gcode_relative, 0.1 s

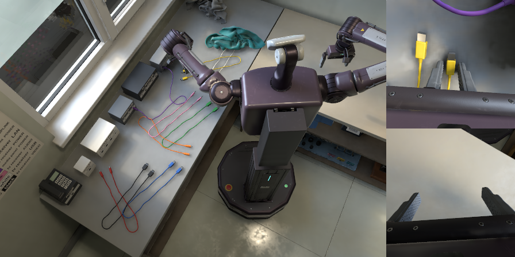R 329 -336 233, 0 0 -100, 0 100 0, 110. L 504 418 13, 0 0 -100, 89 45 0, 24. Base. Camera -614 254 1561, 43 7 -90, -1 -100 -8

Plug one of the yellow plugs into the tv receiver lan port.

T2 G91 G1 X0.0 Y0.0 Z0.0 A0.0 B0.0 C0.0 S0.0
